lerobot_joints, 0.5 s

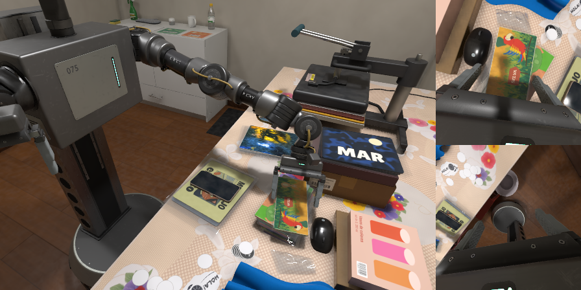R joints 161 54 -125 136 -81 44 -162, 330 -360 319, 0 0 -100, -58 -82 0, 110. L joints 85 -6 -146 11 -12 64 -88, 765 62 63, 11 -50 -86, -98 -21 0, 110. Torso joints 626. Camera 790 -480 627, -36 71 -60, 89 46 0
{"right_j1.pos": 160.8, "right_j2.pos": 53.7, "right_j3.pos": -125.3, "right_j4.pos": 136.5, "right_j5.pos": -81.4, "right_j6.pos": 44.2, "right_j7.pos": -161.5, "right_grip.pos": 100, "left_j1.pos": 84.9, "left_j2.pos": -6.1, "left_j3.pos": -145.5, "left_j4.pos": 11.4, "left_j5.pos": -11.8, "left_j6.pos": 64.4, "left_j7.pos": -88.4, "left_grip.pos": 100, "t1.pos": 626.4}

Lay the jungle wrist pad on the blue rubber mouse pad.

{"right_j1.pos": 160.8, "right_j2.pos": 53.6, "right_j3.pos": -125.3, "right_j4.pos": 136.3, "right_j5.pos": -81.5, "right_j6.pos": 44.2, "right_j7.pos": -161.7, "right_grip.pos": 100, "left_j1.pos": 84.5, "left_j2.pos": -5.4, "left_j3.pos": -147.3, "left_j4.pos": 12.4, "left_j5.pos": -7.0, "left_j6.pos": 63.7, "left_j7.pos": -84.3, "left_grip.pos": 100, "t1.pos": 625.8}
